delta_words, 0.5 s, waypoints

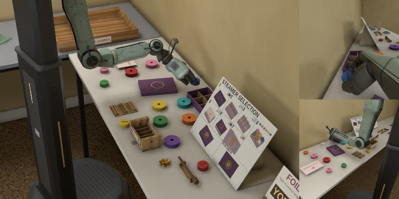R 227 1318 2163, 63 74 24, 36 0 -93, 24, tips 19 27 149, 20 86 150, 8 54 78, -13 50 69. Base. Camera 1390, 0 55 83, 100 0 0

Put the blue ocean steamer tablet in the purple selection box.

R right 54 up 24 near 100 ccw 1 close 15t500506499i501494499m500499500r500500499 B500500500
